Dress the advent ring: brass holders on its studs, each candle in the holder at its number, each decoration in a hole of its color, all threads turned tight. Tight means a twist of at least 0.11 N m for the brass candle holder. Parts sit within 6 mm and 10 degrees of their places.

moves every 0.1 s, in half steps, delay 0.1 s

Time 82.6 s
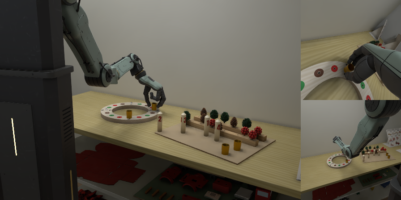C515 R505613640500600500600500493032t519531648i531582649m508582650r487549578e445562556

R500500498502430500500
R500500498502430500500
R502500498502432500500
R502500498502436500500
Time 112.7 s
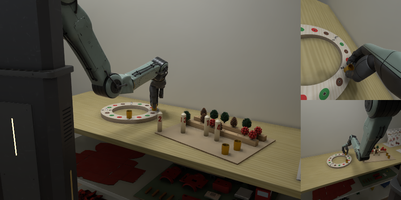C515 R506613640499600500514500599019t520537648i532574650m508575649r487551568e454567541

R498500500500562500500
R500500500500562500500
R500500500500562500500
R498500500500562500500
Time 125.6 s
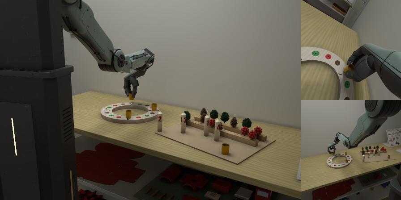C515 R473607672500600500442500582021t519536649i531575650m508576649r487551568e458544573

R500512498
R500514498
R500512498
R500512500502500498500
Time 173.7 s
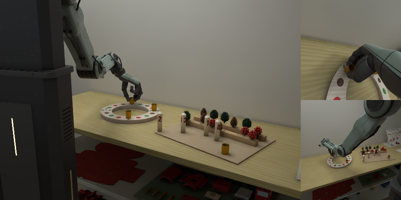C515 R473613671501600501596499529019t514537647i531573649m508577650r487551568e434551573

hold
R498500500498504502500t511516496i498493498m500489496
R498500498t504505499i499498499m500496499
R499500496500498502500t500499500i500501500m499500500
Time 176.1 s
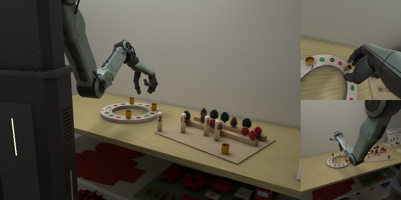C515 R496594635500600501592500538040t519527649i531586650m508585650r487549580e441569544

R556500408498498500500
R556500408
R556500410
R556500410
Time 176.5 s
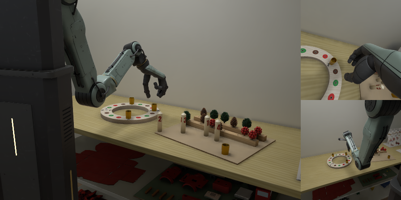C515 R508593615500600501592500540040t519527649i531586650m508585650r487549580e442573532

R556500410
R556500408
R556500410
R555500408498502500500
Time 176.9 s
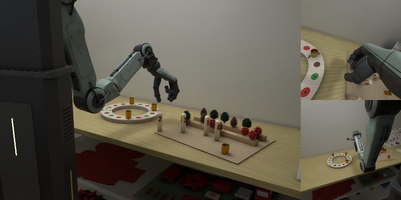C515 R521593595500600500592500539040t519527649i531586650m508585650r487549580e443575523

R555500408
R556500410500504500500
R556500410
R556500410
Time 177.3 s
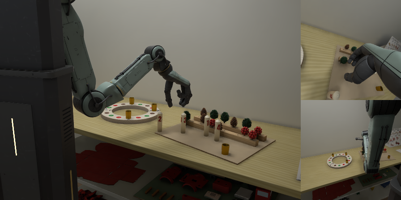C515 R534593575499600501593500538040t519527649i531586650m508585650r487549580e444576517

R556500410498502500500
R556498410498504500500
R555498408
R555500408498502498500
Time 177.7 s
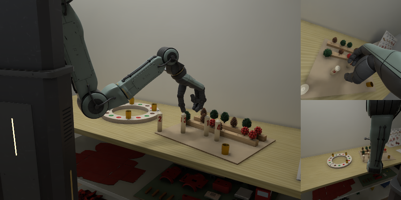C515 R546593555499600501593501536040t519527649i531586650m508585650r487549580e449575513

R556500410
R556500410500502500500
R556502410
R554508410
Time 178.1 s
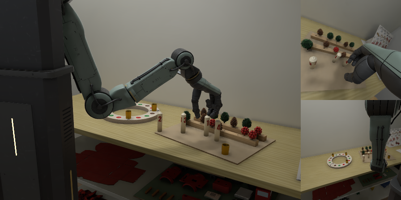C515 R559594535499600501593501536040t519527649i531586650m508585650r487549580e456574508

R554516412
R551528417498500498500
R540544434
R529554452
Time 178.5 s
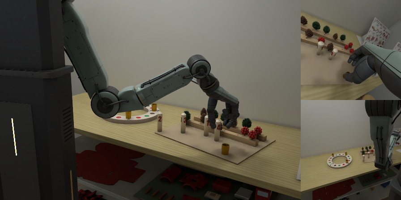C515 R570600518500600501593500536040t519527649i531586650m508585650r487549580e463571503

R515554474
R506544491
R500526500
R498508502
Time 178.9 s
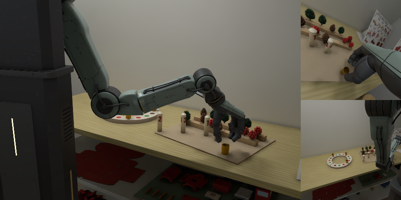C515 R572609514500600500593500536040t519527649i531586650m508585650r487549580e462571502

R498500502500498500500
hold
hold
hold
hold
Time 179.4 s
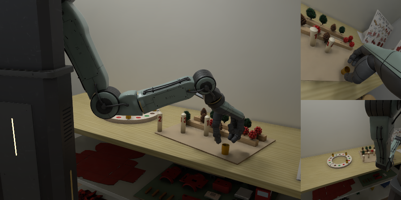C515 R572609514500600500593500536040t520527649i531586650m508585650r487549580e462571502

R500498500
R500498502
hold
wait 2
R500508498
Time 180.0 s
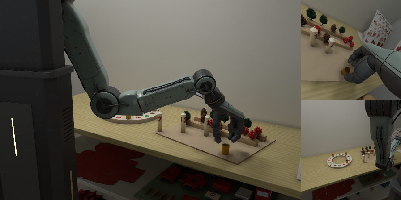C515 R572609515500600500593500536040t520527649i531586650m508585650r487549580e462571502

R500518498
R500526500
R500528500
R500522500
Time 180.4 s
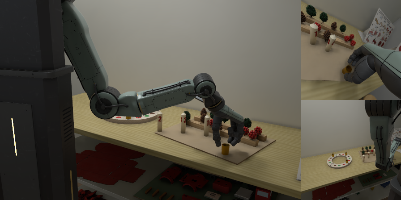C515 R572614514500600500593500537040t520527649i531586650m508585650r487549580e462572502

R500516500t500503500i500499500m500498500
R500510500t500506500i500495500m500494500
R500506500
R500504500t500505500i500495500m500494500
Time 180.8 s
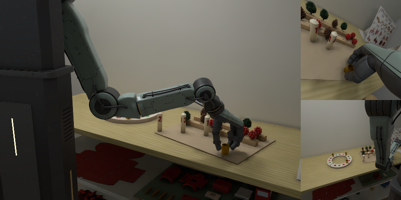C515 R572617514500600500593500536030t520532649i531581650m508580650r487549580e461572502

Rt500505500i500495500m500494500
Ri500495500m500494500
Rt500501500i500495500m500499499
Rt500499500i500495500
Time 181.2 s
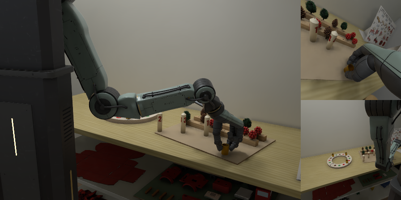C515 R572617514500600500593500536024t520534649i531576650m508576651r487549580e461572502

Rt500502499i499500500m500498499
R500502500t500508498i499499499m500495499r500500499
Rt501513497i499497499m500493499r500500496
Rt501513497i500495499m500494498
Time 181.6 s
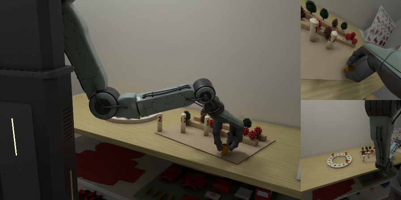C515 R572617514500600500593500536022t520535649i530576650m508575650r487549578e461572502

R500500500r500500496
R500498500i499495498m500493497r500500497
R500484500500500498500r500500497
R498464502499500494500t501513497r500501497
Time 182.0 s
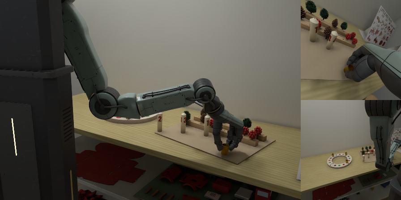C515 R572616514500600500593500536021t520535649i531575649m508575650r487549573e461572502

R491442505500498488500r500501497
R482426513501494482500r500501497
R467422529501486484500t501515496i499494499m500492497r500501497
R451426546500478490500t501516496
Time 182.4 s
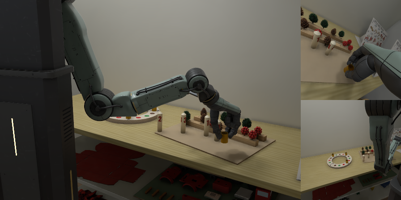C515 R569601518512599501590489541021t520535649i530575650m508575650r487550569e455574503

R439440560499470496500r500501498
R432456567498466500500i499494498r500501499
R429472569498464500500
R427482571500462502500
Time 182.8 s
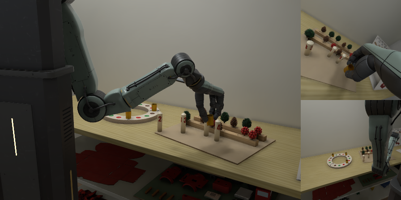C515 R554590531515599502578487562021t520536649i531575650m509575650r487551568e449576504

R429488571500462502500
R431492569498462502500
R432496567498462502500
R434498566500462502500
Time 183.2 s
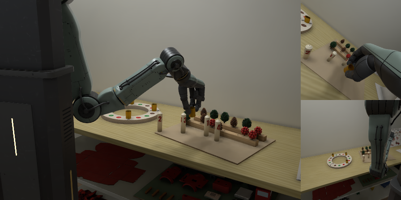C515 R539588546514599504558489581021t520536649i531575650m509575650r487551568e443577506

R434498564500462500500
R436498562500462500500
R436498562500462502500
R436498562498462502500m499491496
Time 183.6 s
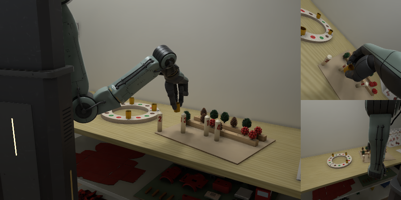C515 R525588559513599507533489594021t520536649i531575650m509575650r487551568e440577507

R439498560498464500500
R439498560500464500500
R439498558500462500500
R441498559500462502500
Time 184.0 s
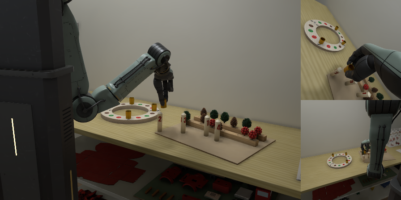C515 R511587572512599508506491599021t520536649i530575650m508575650r487551568e439577509

R443498559500462502500
R441498559500462500500
R441496559500462500500
R441496559500462500500
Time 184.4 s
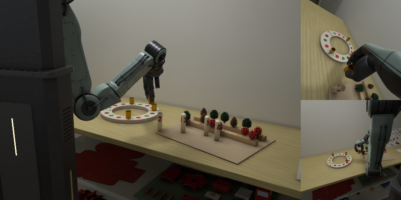C515 R498587585510599510478492597021t520536649i530575650m508575650r487551568e441577513

R441498559500464500500
R441498559500464500500
R441496559500462500500
R439496558500462500500
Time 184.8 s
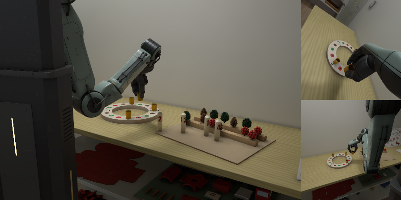C515 R485586597508599512452494587021t520536649i530575650m508575650r487551568e444576519

R439496558500464500500
R439496560500464500500
R438496562500464498500
R436498562500464498500
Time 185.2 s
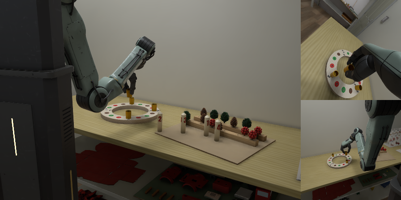C515 R471585611506599513429495571021t520536649i530575650m508575650r487551568e446573528

R436500562500464500500
R436502564500464500500t500515495
R434508566500462498500
R434518566500464498500
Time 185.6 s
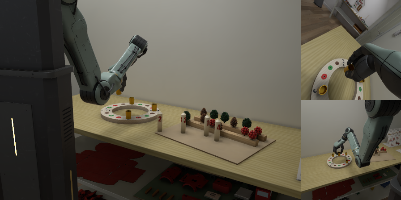C515 R456586624504599513412497548021t520536648i530575650m508575650r487551568e446569540

R434532566498466500500
R439546560496468501500
R453560549489476502500
R470568533484486501500
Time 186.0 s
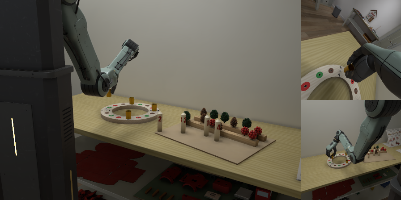C515 R443596637501600508404499526021t520536648i530575650m508575650r487551568e444564552

R487560518486494502500
R497544506491498503500
R500524500496500501500
hold
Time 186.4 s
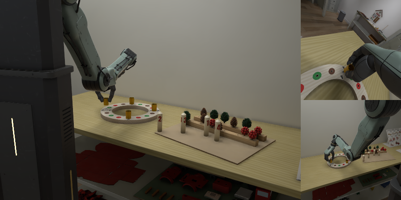C515 R441606639500600500403500523021t520536648i530575650m508575650r487551568e444562557

hold
R502506498502500502500
R503514496
R503514496502500502500
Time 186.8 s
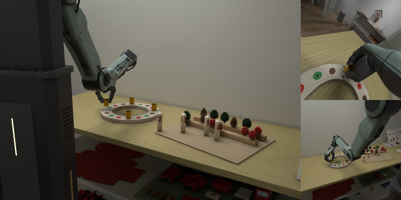C515 R441608639499600500403499523021t520536648i530575650m508575650r487551568e444562556

R502512498
R500512500
R500514500
R500514500
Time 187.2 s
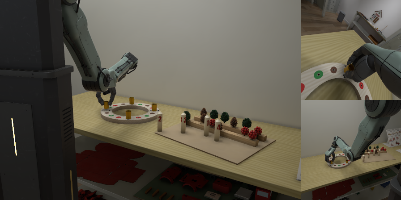C515 R441611639498600501403498523021t520536648i530575650m508575650r487551568e444562556

R500512500
R500506500
hold
hold
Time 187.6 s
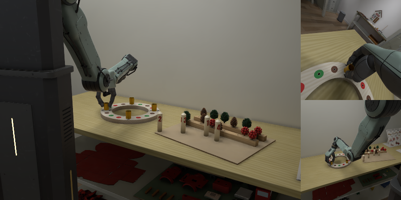C515 R441612638498600501403498523020t520536648i530575650m508575650r487551568e444562556

R500502500500514498500
R500502500499530496500
R500502500498552498500
R500502500498570500500
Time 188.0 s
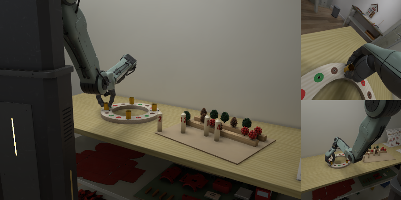C515 R441612638500600500410500544020t519536648i531575650m508575650r487551568e442566550

R500502498500578500500
R500502498500578500500
R500502498500576500500t500514497m500490496
R500502498500574498500
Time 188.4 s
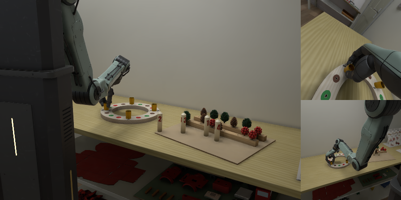C515 R441612638499600499449500586021t519536648i531575650m508575650r487551568e435573535

R500502498500570498500
R500502498502566500500
R500502498502564500500
R498502498500564498500
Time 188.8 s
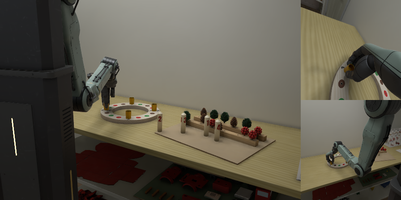C515 R441612639499600500497500600021t519536649i531575650m508575650r487551568e430576527

R498502498498564498500
R498502498500564500500
R498502498500564500500
R498502498500564500500
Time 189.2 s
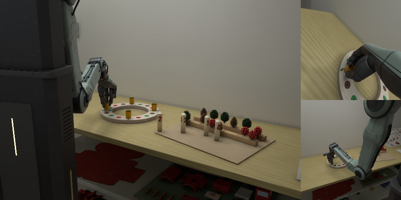C515 R441612639499600500543500590021t519536649i531575650m508576650r487551568e426576526

R498502500498566500500t502514496
R498502500498570500500
R498502500498574498500
R496502499498578498500
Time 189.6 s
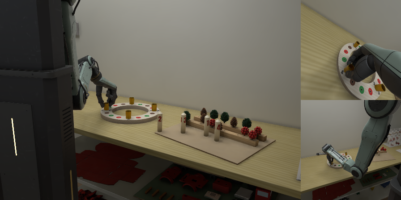C515 R441612639500600501583500556020t519536649i531575650m508575650r487551568e423574534

R496502499498580500500
R498502500500580500500
R498502500498576500500
R496502499498558500500
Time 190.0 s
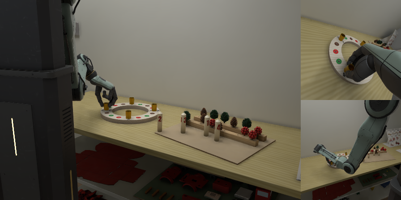C515 R441612639500600501600500501020t520536648i531575650m508576650r487551568e420568549

R498502500498538500500t501509498i500496499m499493497
R498502500498520502500t500502500i500499500m500498500
R498502500500506502500t500499500i500501500m500501500
R500502500500490500500
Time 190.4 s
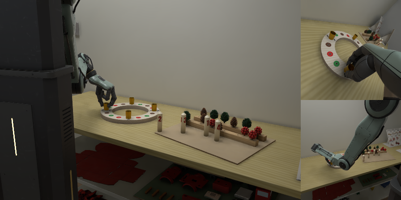C515 R441612639500600500599500483023t519535649i531576650m508577650r487551568e419565555

R500504500500474500500t500499500i499501500
R502504500500456500500t500499500m500501500
R502502498500442500500t500496500i500504500m500504500
R500500498500432500500t500495500i500505500m500506500r500498504
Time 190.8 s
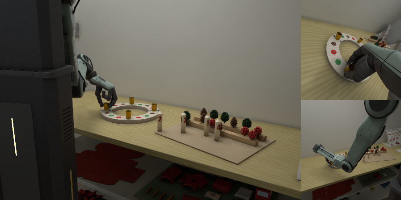C515 R441613639500600500599500514027t519533649i530578650m508579650r487551568e420569546

R500500498500426500500m500504500r500497507
R500500498502424500500t500499500i500502500r500497508
R502500498502424500500r500499507
R500500498502428500500r500500505
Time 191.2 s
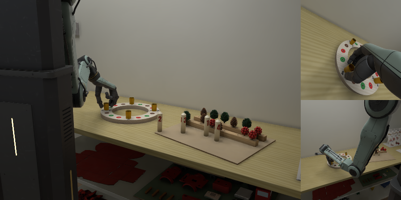C515 R441613639500600500575500566034t519530649i530582650m508583650r487548576e424575532

R500500500502432502500
R500500500500436502500
R502500500502438500500
R502500500502440500500
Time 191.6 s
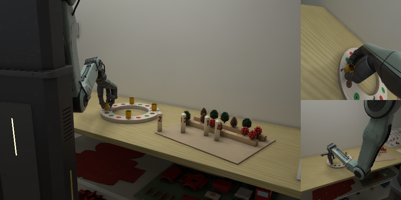C515 R441613639500600500535500594034t519530649i531582650m508583650r487548579e427576526

R502500498500440502500
R500500500500438502500
R500500500500438500500
R502500500500438500500
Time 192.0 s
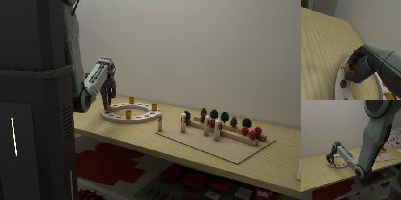C515 R441613638501600500489500599034t519530649i531582650m508583650r487548579e430576528

R502500500500434502500
R502500500500430502500
R502500500500428502500
R502500500500426500500
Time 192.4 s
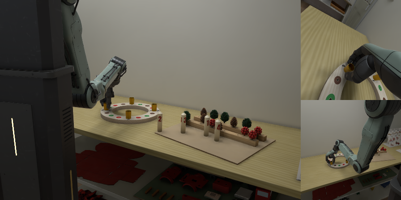C515 R441613639500600500441500580034t519530649i531582650m508583650r487548579e436572537

R502500500500426500500t500503500i500498500m500497500
R500500502498428502500t500505499m500498499
R500498502498438502500t500501500i500499500m500499500
R502498500498454500500t500503500i500497500m500497500
